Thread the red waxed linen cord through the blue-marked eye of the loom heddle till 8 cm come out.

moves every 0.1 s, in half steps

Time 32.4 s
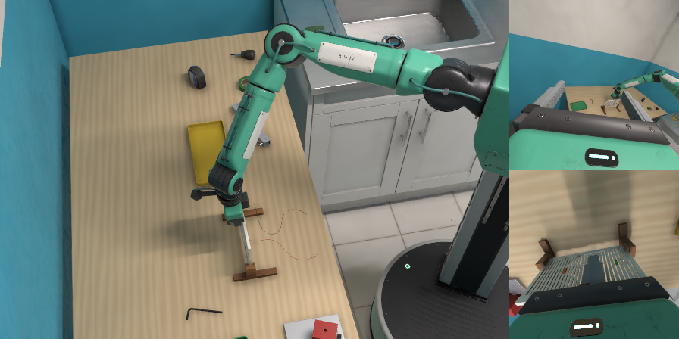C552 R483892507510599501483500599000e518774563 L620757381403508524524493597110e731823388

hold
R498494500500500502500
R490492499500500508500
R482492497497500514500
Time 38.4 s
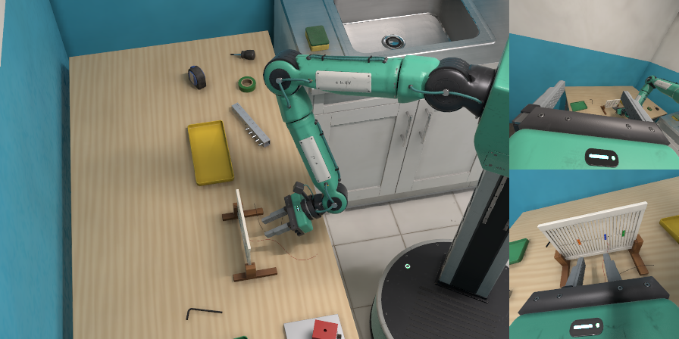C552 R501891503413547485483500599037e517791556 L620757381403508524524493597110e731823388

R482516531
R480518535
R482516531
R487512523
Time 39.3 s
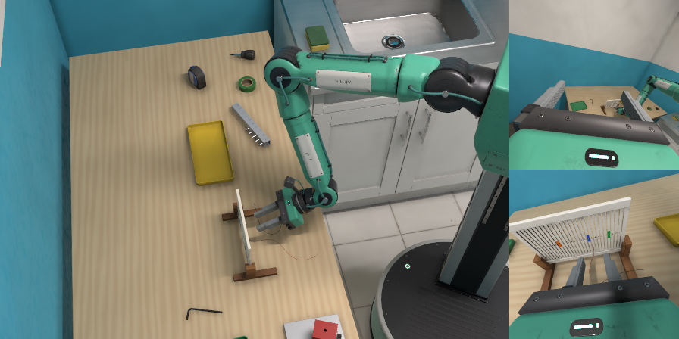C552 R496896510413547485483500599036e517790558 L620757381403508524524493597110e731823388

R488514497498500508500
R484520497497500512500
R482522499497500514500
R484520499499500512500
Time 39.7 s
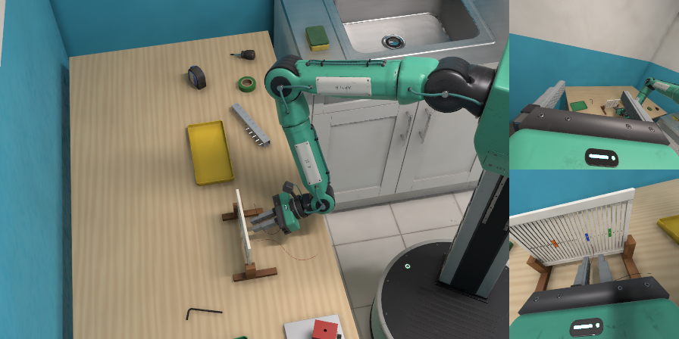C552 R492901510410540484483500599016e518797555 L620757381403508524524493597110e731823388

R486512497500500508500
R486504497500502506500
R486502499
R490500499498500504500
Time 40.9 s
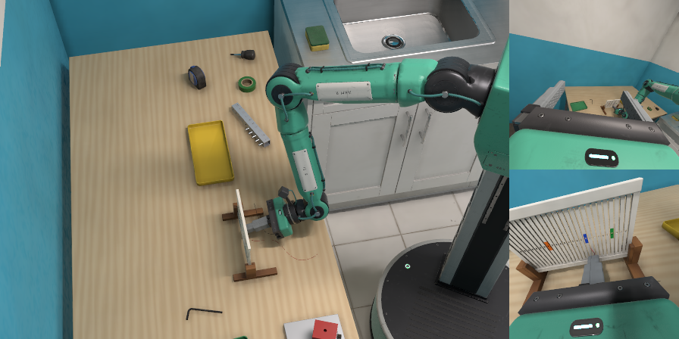C552 R487903509407534484483500599000e519800553 L620757381403508524524493597110e731823388

hold
R504496502
R508496504
R512496505500500496500
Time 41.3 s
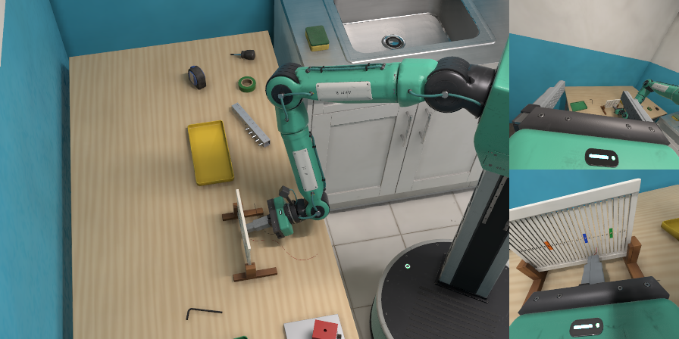C552 R488903509408535484483500599000e519800553 L620757381403508524524493597110e731823388

R514492503501504490500
R514486501503508486500
R512482499503510480500
R510478499502512474500
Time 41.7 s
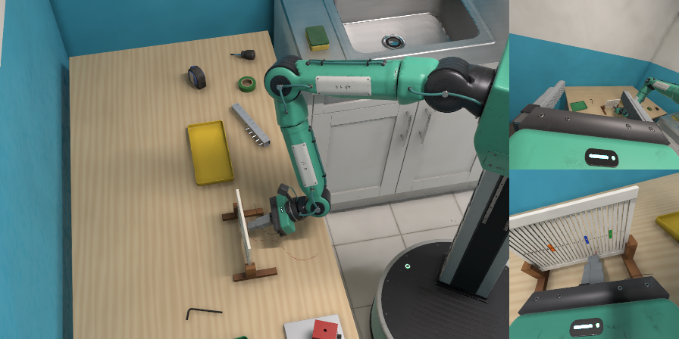C552 R491900509412547490489500599000e518795555 L620757381403508524524493597110e731823388

R510478497502514472500
R512478497502514474500
R510480497501512478500
R508484498501508482500
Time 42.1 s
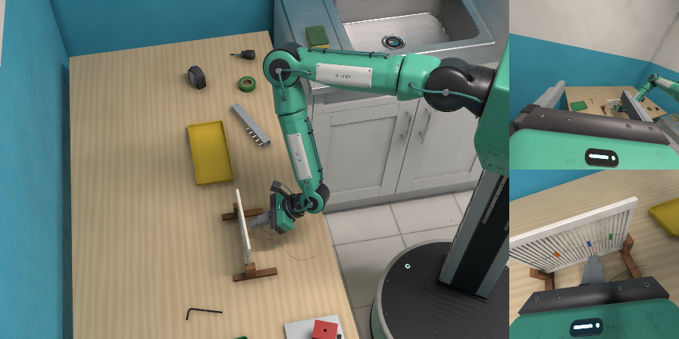C552 R492896508422562499499500600000e517786558 L620757381403508524524493597110e731823388

R506490498501504490500
hold
hold
R502498502500500500500
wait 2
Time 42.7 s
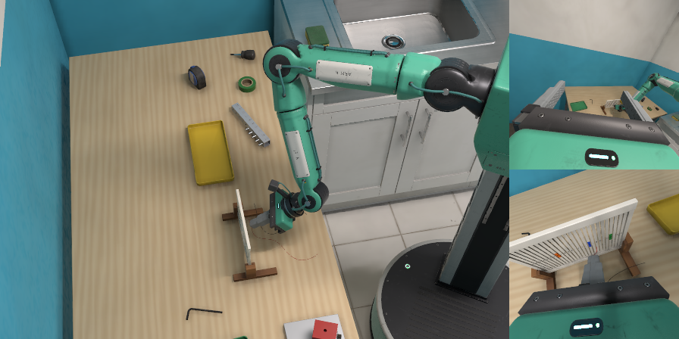C552 R493896508423564500500500600000e517784559 L620757381403508524524493597110e731823388

R502496498500494500500
R500496496500486498500
R498496496500480498500
R498494496500478500500
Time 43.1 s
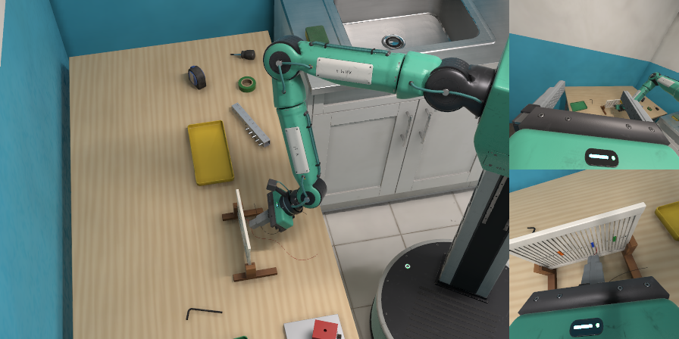C552 R492895507424565494491500600000e517782561 L620757381403508524524493597110e731823388

R498494494500480500500
R500496496500484498500
hold
hold
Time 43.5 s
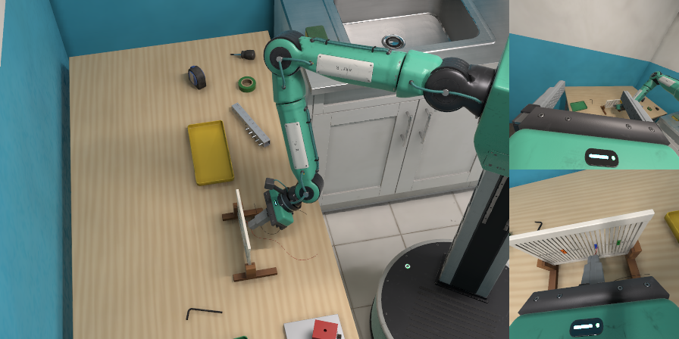C552 R492895506426566485480500598000e518780562 L620757381403508524524493597110e731823388

hold
R502498498
R500500498
R498502498
hold
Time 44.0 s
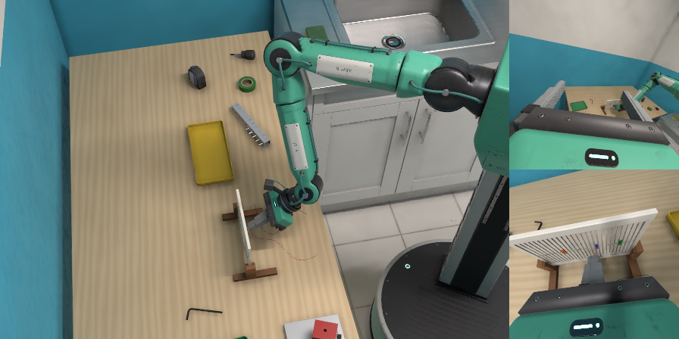C552 R491896506426566485480500598000e517780562 L620757381403508524524493597110e731823388

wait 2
R500498502
R500500502
R500500500
R500500500
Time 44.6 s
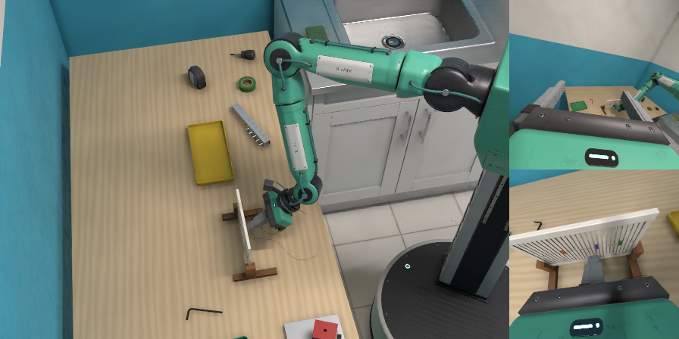C552 R491896506426566485480500598000e517781561 L620757381403508524524493597110e731823388

hold
hold
R500496500
R498494500
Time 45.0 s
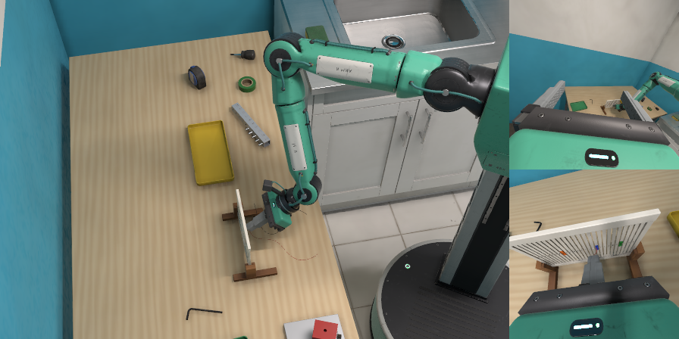C552 R490896506426566485480500598000e517781561 L620757381403508524524493597110e731823388

hold
hold
hold
R502496502506498494500
R502494504513496487500
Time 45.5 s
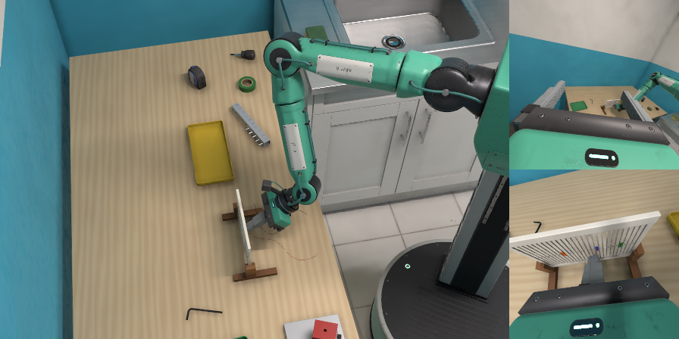C552 R490896506427567486480498598000e517780562 L620757381403508524524493597110e731823388

R502494504517496485500
R504496504519496483500
R502494504523498479500
R502494506525498478500
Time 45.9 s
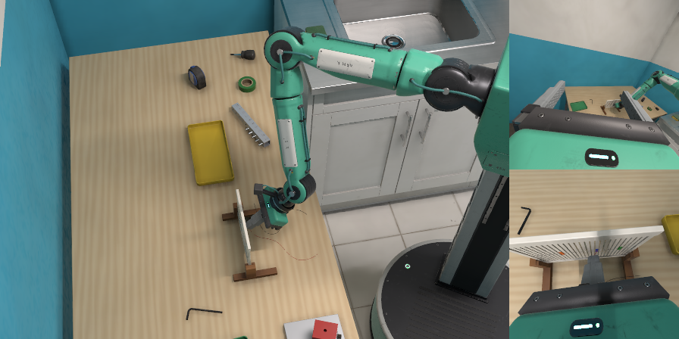C552 R490895507437578495476487596000e518776563 L620757381403508524524493597110e731823388

R504494504526496476500
R504494504524496475500
R504494502515496485500
hold
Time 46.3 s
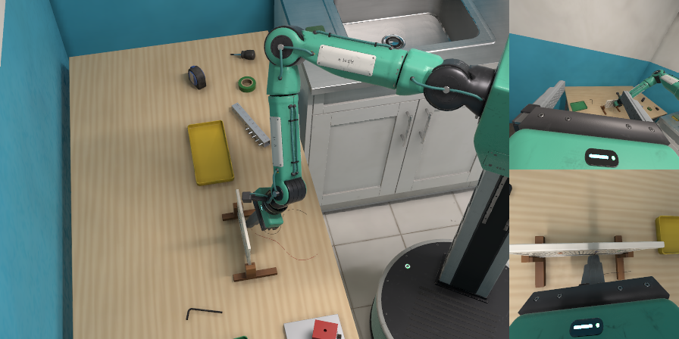C552 R490894507450586507471476592000e518775563 L620757381403508524524493597110e731823388

R504498502
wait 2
R502498502
hold
R500498504
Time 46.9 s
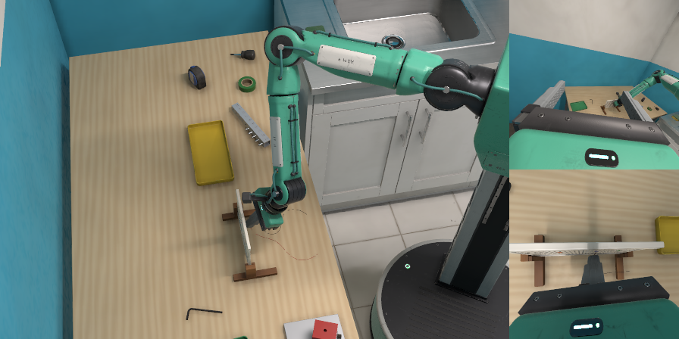C552 R490894507450586507470475592000e518775563 L620757381403508524524493597110e731823388

hold
hold
hold
R502496500510500493500
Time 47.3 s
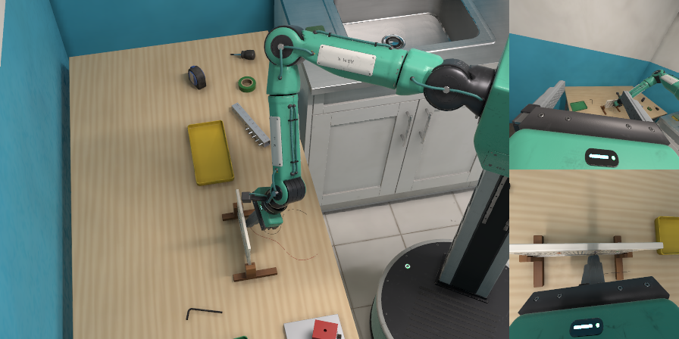C552 R490894508450587508470475592000e518775563 L620757381403508524524493597110e731823388

R502494502519498483500
R502492502521496479500
R502492502521496479500
R502492502521498481500
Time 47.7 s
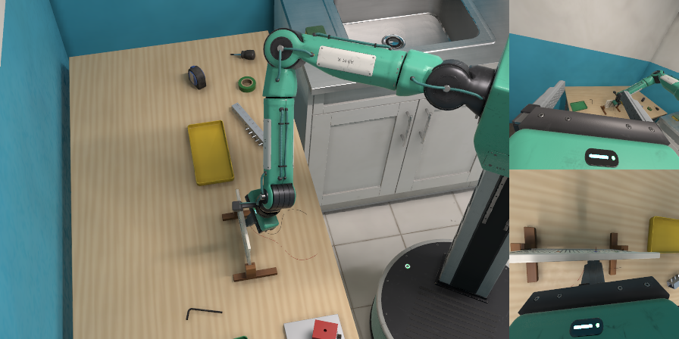C552 R490893508463591521463465586000e517777562 L620757381403508524524493597110e731823388

R500492504519498483500
R500492504515498487500
R502494502511498491500
R502496502506498494500
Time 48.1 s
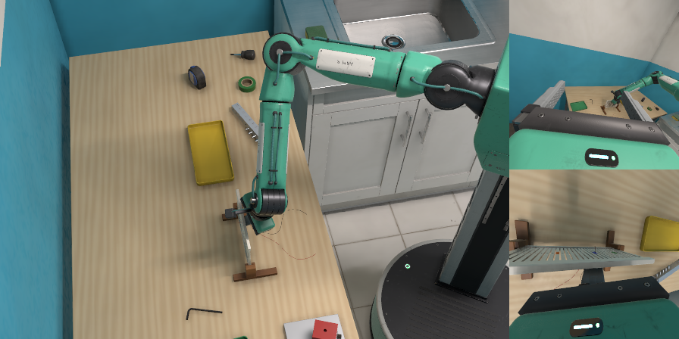C552 R489892508471591530459460582000e517779560 L620757381403508524524493597110e731823388

hold
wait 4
R504496500
hold
R502496500
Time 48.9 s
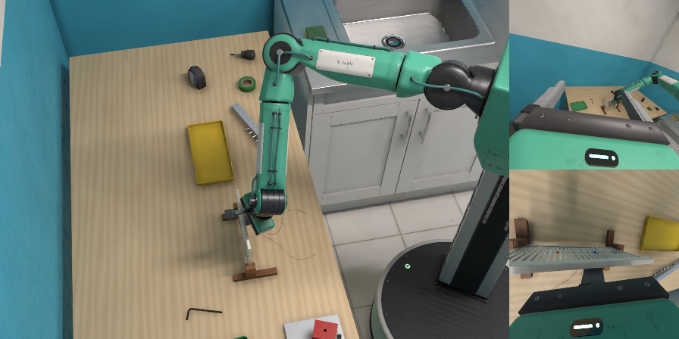C552 R489892508472591530458460581000e517779560 L620757381403508524524493597110e731823388

hold
R502498500
R502498500500500500514
hold
hold
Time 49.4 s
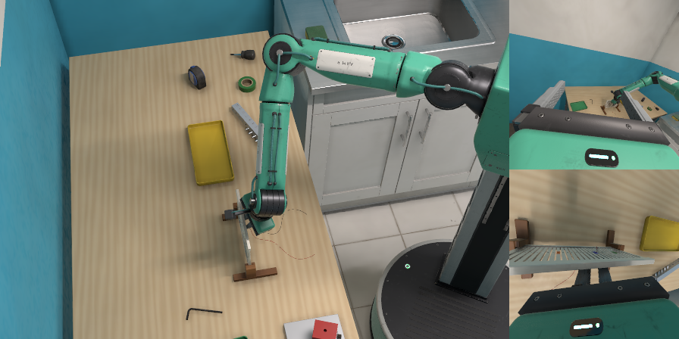C552 R489892508472591531458460581014e517779559 L620757381403508524524493597110e731823388

hold
hold
hold
hold
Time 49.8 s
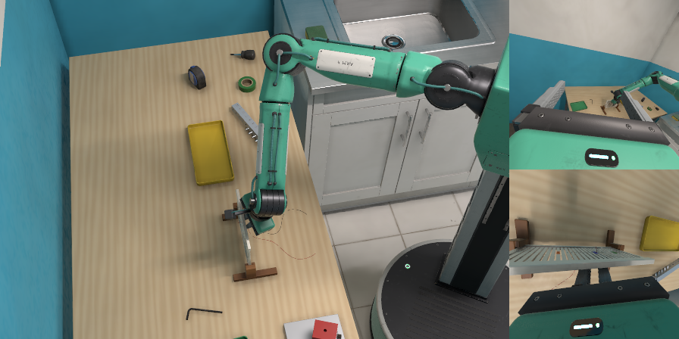C552 R489892508472591531458460581014e517779560 L620757381403508524524493597110e731823388

R506482500492506500506
R508468498482512499500
R512456497476516497500
R512450497472518496516
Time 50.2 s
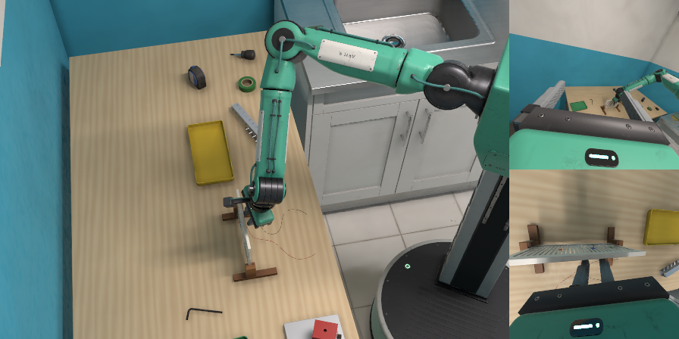C552 R491886508476595520466472590029e518773564 L620757381403508524524493597110e731823388

R508446498470518496500e520452541
R506444500470518496500e525456546
R500442502472520494500e527458544
R490444503474518492500e526462538
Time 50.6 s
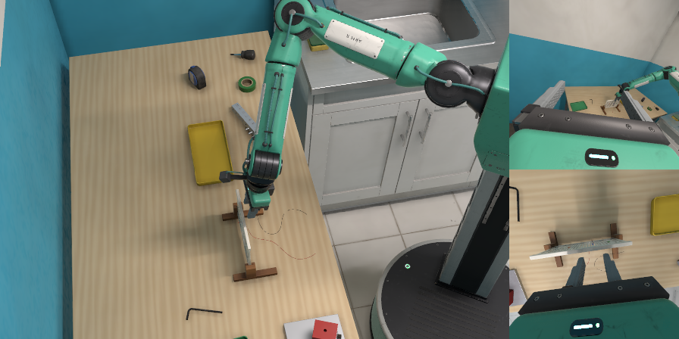C552 R491874508481598503479493597036e523762574 L620757381403507524524493597110e731823388

R466462500485512487500e509486513
R446486495493506480500
R452522491500502472500
R468548492504502470500
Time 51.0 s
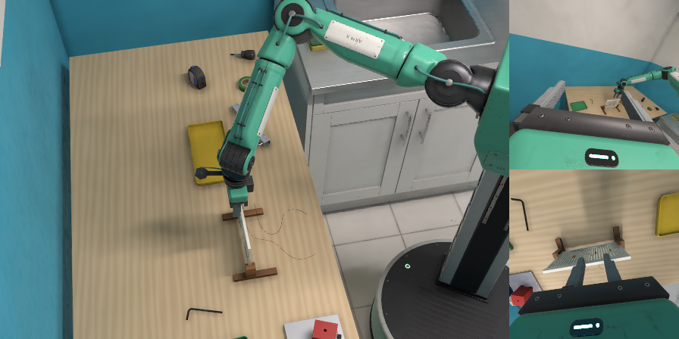C552 R481874506498600499483500599036e523763573 L620757381403508524524493597110e731823388

R490558497504500474500
R504554500503500480500
R508530502503500488500
hold
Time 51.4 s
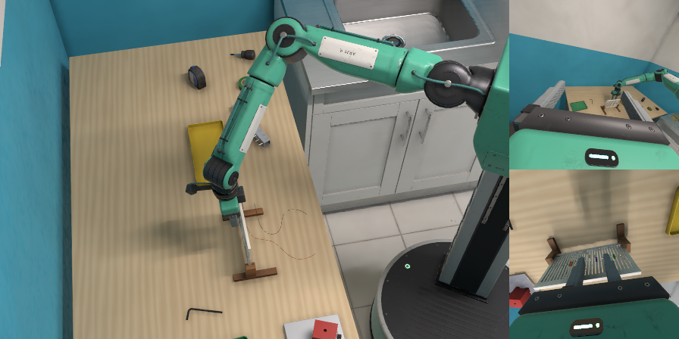C552 R480884506511599502483500599036e519772565 L620757381403508524524493597110e731823388

R504498502
hold
R504500502500500502484
R506506502
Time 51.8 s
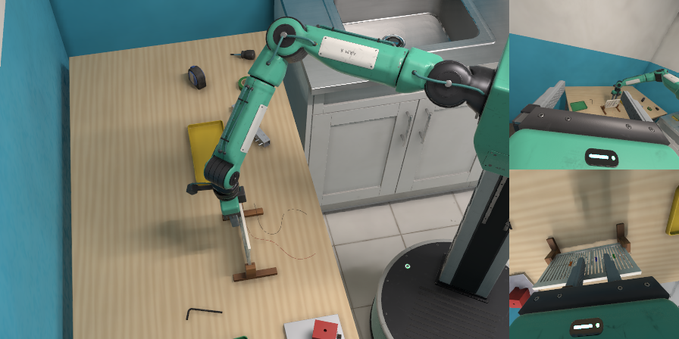C552 R481884506510599502483500599026e519772565 L620757381403508524524493597110e731823388

R508514504
R510522505
R510524503
R508522500
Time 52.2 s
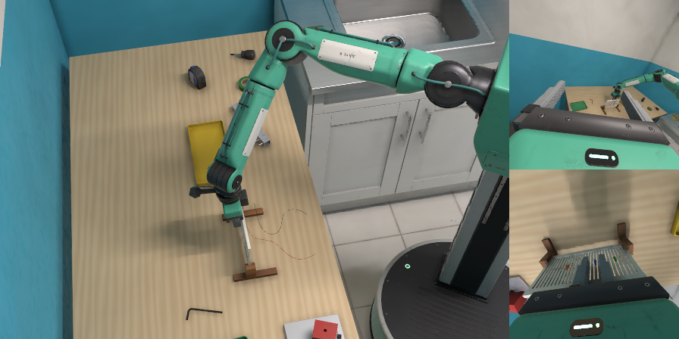C552 R482889507510599502483500599020e518773564 L620757381403508524524493597110e731823388

R506520502
R506514502
R504510502
hold
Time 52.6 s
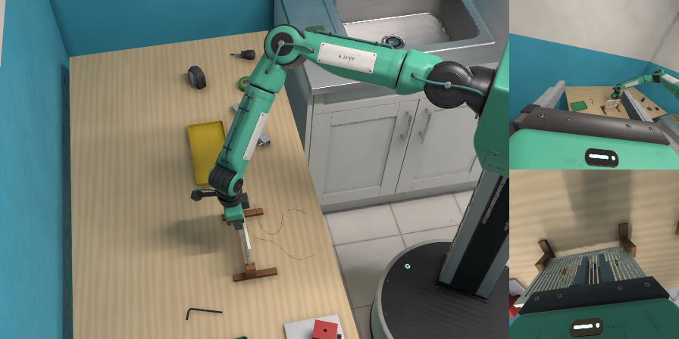C552 R483893507510599502483500599020e518775563 L620757381403508524524493597110e731823388

R504500500
hold
hold
R502496500500500500480
hold
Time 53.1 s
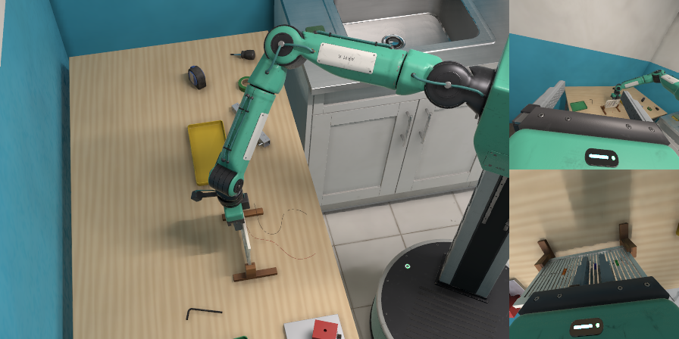C552 R483893507510599502483500599017e517775562 L620757381403508524524493597110e731823388

hold
hold
hold
R494494500500500506500
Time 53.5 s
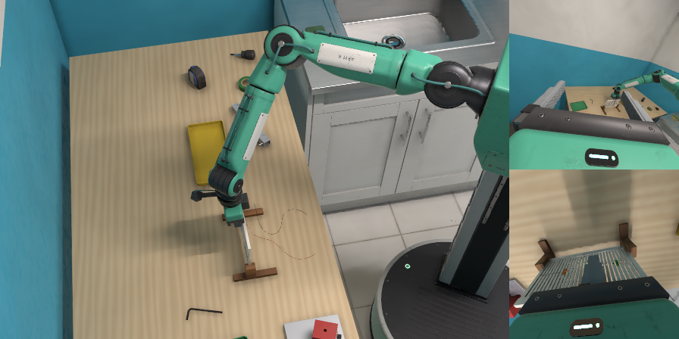C552 R483893507510599502483500599000e517775562 L620757381403508524524493597110e731823388

R486492499497500512500
R478492499497500518500
R472494496497500520500
R460498494497500524500
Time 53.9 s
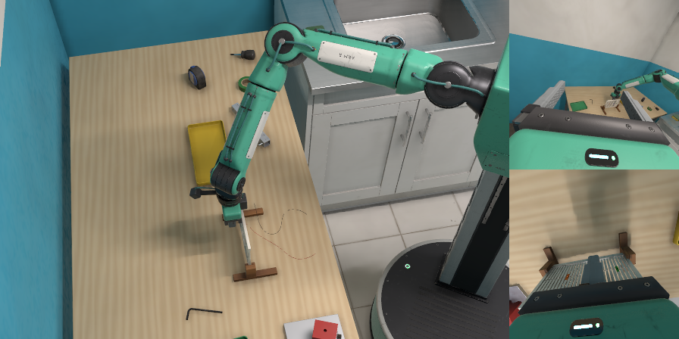C552 R478892506499600500483500599000e518774563 L620757381403508524524493597110e731823388

R450504493494500530500
R448508493494500532500
R452506493496500530500
R460504496497500524500
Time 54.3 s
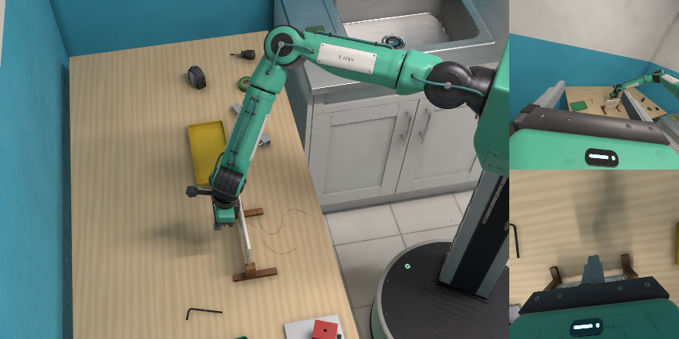C552 R467894504478597496483500599000e517775562 L620757381403508524524493597110e731823388

R470502496497500518500
R486500497497500510500
R498498500
hold
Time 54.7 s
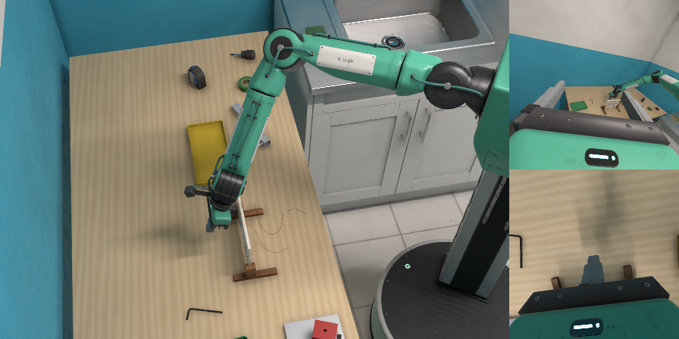C552 R462894503470595495483500599000e517777562 L620757381403508524524493597110e731823388

hold
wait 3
R502498500500500500520
hold
hold
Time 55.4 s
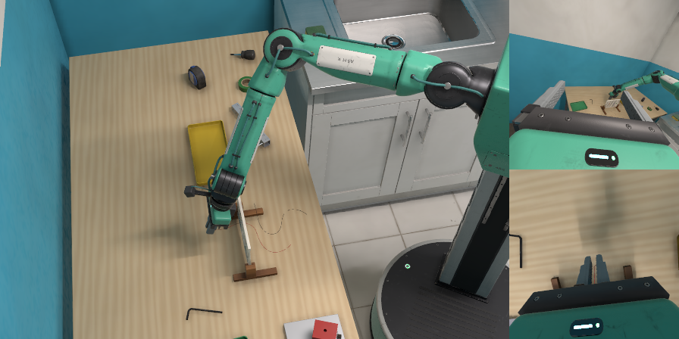C552 R462894503470595495483500599020e517777562 L620757381403508524524493597110e731823388

hold
R502496502500500502540
R504478502500500502540
R508452502500500502540
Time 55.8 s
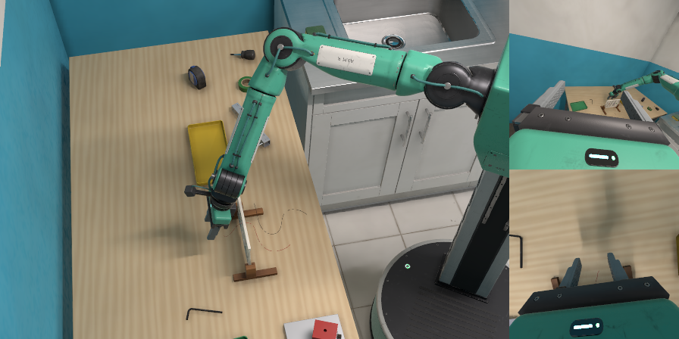C552 R462893504469595495483500599060e517776562 L619757381403508524524493597110e731823388

R512426501500500504500
R514410503
R512414503500500504500
R510428503
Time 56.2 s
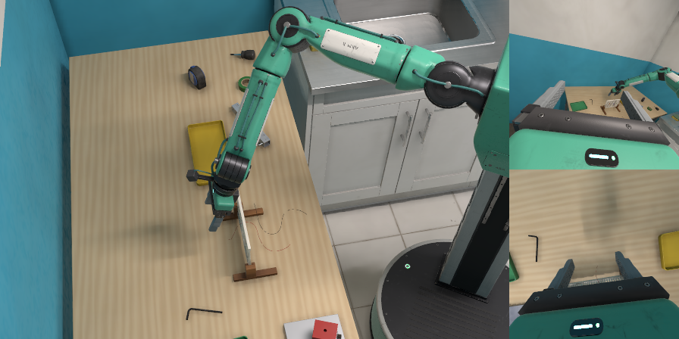C552 R464878504467594495483500599080e521766570 L620757381403507524524493597110e731823388

R508454500
R504480500
hold
hold
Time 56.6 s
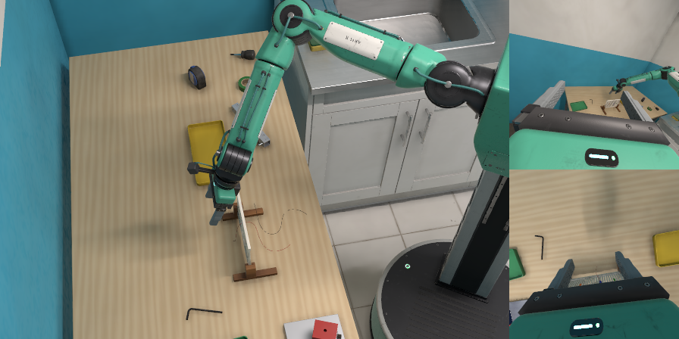C552 R465870504467594495483500599080e522763572 L620757381403508524524493597110e731823388

hold
hold
hold
hold
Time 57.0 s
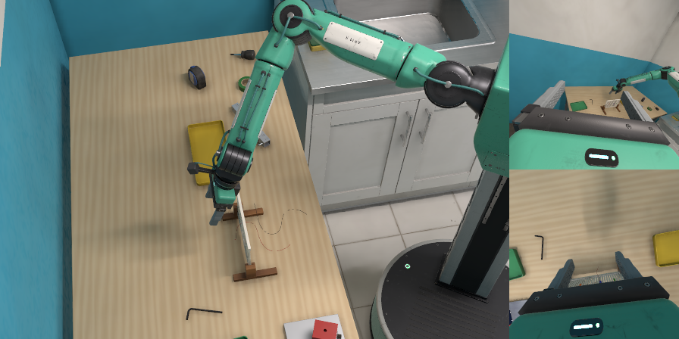C552 R465870504467594495483500599080e522763572 L620757381403508524524493597110e731823388

hold
hold
hold
hold
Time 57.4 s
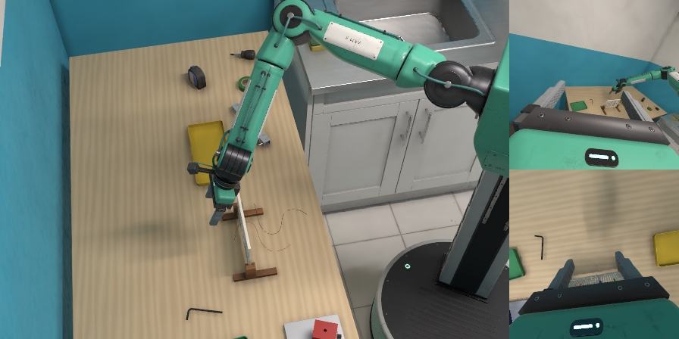C552 R465871504467594495483500599080e522763572 L620757381403508524524493597110e731823388

hold
hold
hold
hold
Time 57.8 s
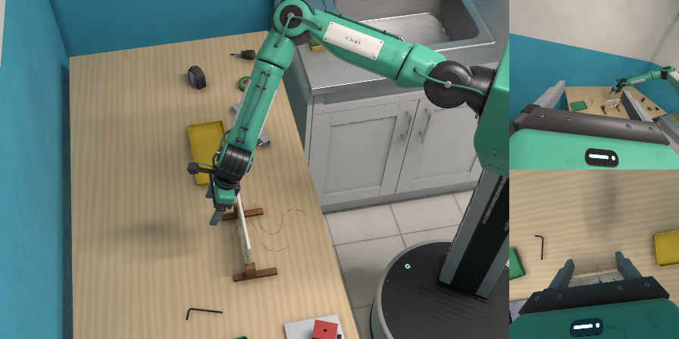C552 R465871504467594495483500599080e522763572 L620757381403508524524493597110e731823388

hold
hold
hold
hold
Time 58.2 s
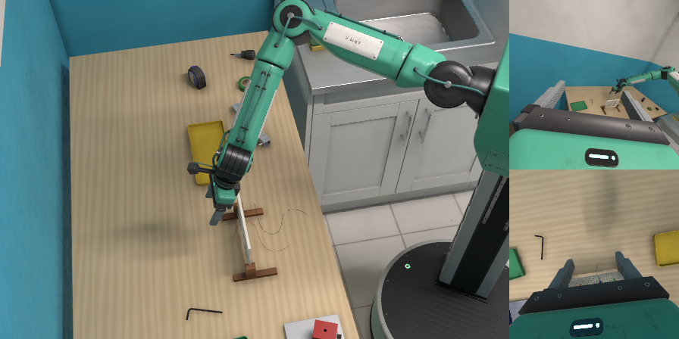C552 R465871504467594495483500599080e522763572 L620757381403508524524493597110e731823388

hold
hold
hold
hold
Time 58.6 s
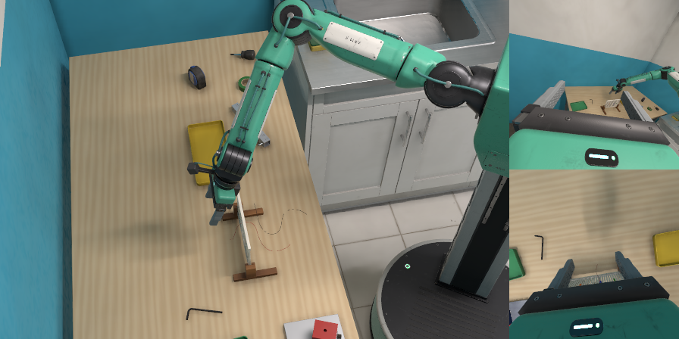C552 R465871504467594495483500599080e522763572 L620757381403508524524493597110e731823388

done
